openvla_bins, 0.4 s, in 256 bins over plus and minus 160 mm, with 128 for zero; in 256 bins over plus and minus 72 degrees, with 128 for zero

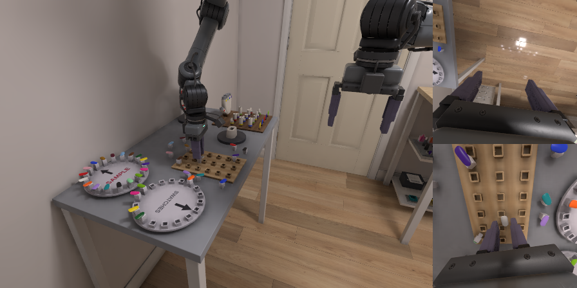R -64 32 848, 2 88 47, -25 46 -85, 26. L 312 -47 528, 2 88 47, 92 17 -36, 94. Base. Camera 477, -2 -88 -47

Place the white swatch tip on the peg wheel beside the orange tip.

128 139 134 128 128 128 1 128 128 128 128 128 128 255 128 128 128
